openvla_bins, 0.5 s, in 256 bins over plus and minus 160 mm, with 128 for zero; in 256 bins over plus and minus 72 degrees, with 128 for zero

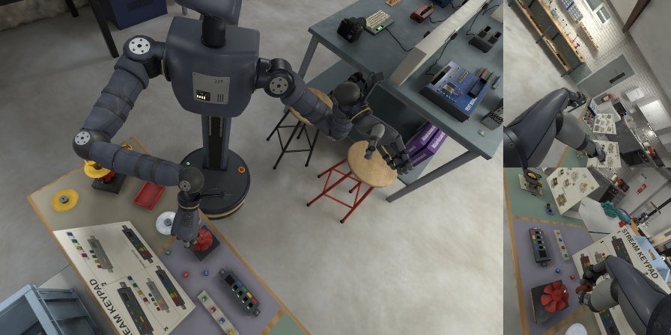R -190 219 792, -14 46 88, -8 88 -48, 10, tips 16 33 124, 24 57 125, 6 58 125, -10 42 58, -22 41 52. L 344 -16 611, -14 88 -45, -95 -25 -18, 96, tips 15 12 123, 21 -106 124, 4 -106 125, -13 -107 122, -28 -104 102. Base. Camera 1847, 14 -46 -87

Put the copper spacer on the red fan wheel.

145 125 136 128 128 128 0 128 128 128 128 128 128 128 128 128 128 128 128 128 128 128 128 128 128 128 128 128 255 128 128 128 128 128 128 128 128 128 128 128 128 128 128 128 128 128 128
